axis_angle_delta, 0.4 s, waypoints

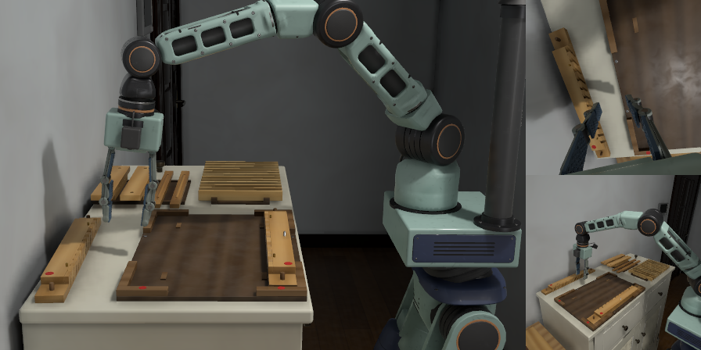R 624 219 79, 12 0 -99, -99 -4 -12, 55. Base. Camera 397 1505 480, -1 -97 -25, -100 1 1

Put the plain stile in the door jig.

position: 7.8 0.5 -0.9; rotation: 0.09 -0.98 0.16 3.1
base: 0.0 0.0 0.0
